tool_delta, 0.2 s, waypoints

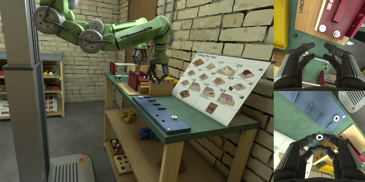R 124 181 823, 9 98 18, -88 0 47, 12, tips 19 -13 146, 18 15 146, -18 5 146, -18 -5 146. L 30 148 1201, 0 100 0, -77 0 -64, 23, tips 18 20 146, 18 -20 147, -18 -20 147, -18 19 146. Base. Camera 1153, 2 29 96, 100 -8 0

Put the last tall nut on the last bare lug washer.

R407542496510498542488t500511495i500483493m500485492r500515492 L540514528500500482499i500500500m500500500r500500500 B500500501
